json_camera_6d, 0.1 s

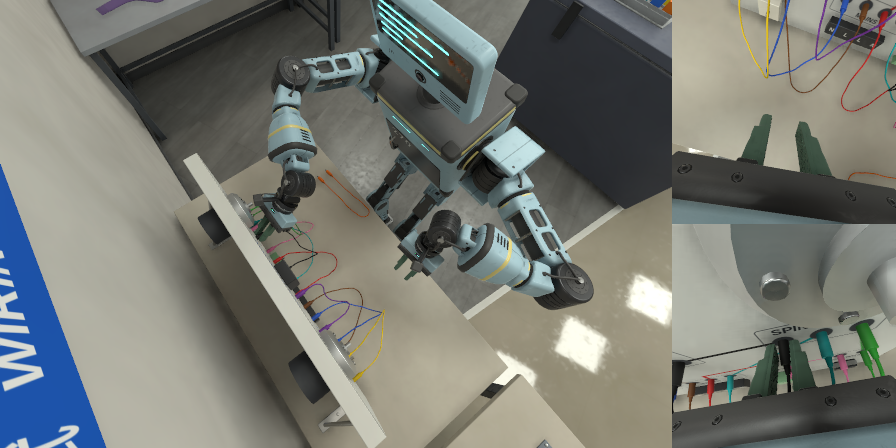R -223 31 913, -59 66 46, -60 -74 30, 15. L 196 136 889, -31 60 74, -66 -69 29, 30. Base. Camera 1133, -1 -37 -93
{"right": {"position": [-0.223, 0.031, 0.913], "rotation": [-0.544, 0.097, -0.833, -0.595, -0.745, 0.302], "gripper": 0.015}, "left": {"position": [0.196, 0.136, 0.889], "rotation": [-0.682, 0.401, -0.611, -0.664, -0.691, 0.287], "gripper": 0.030}, "base": [0.000, 0.000, 0.000]}

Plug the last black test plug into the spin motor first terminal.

{"right": {"position": [-0.222, 0.031, 0.912], "rotation": [-0.546, 0.095, -0.832, -0.595, -0.743, 0.306], "gripper": 0.030}, "left": {"position": [0.197, 0.136, 0.889], "rotation": [-0.682, 0.401, -0.612, -0.664, -0.691, 0.286], "gripper": 0.030}, "base": [0.000, 0.000, 0.000]}
